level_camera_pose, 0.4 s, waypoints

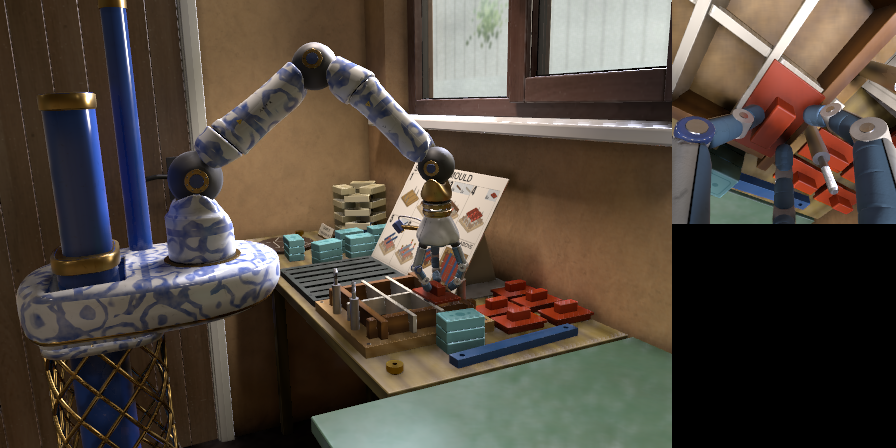R 202 395 1183, 3 100 6, 88 -5 47, 41, tips 0 -29 147, 24 14 147, -25 14 147. Base. Camera 468, -1 21 98, 100 4 0
R551599546503600506588495547041t500500500i500500500m500500500 B500500500

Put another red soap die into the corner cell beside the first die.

R552591546502600507588495547040t500502500i499499500
